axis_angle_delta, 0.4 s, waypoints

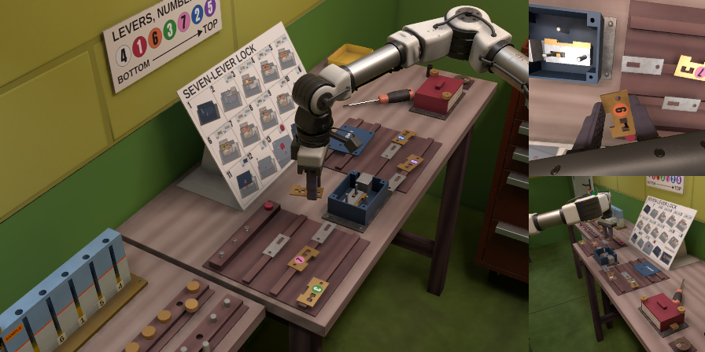R 713 200 74, -1 0 -100, -42 91 0, 33. Base. Camera 107 1068 882, 52 -61 -59, -78 -63 -4

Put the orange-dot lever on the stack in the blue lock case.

position: -2.0 -2.8 -0.1; rotation: -0.01 0.00 -1.00 48.5; gripper: 0.0
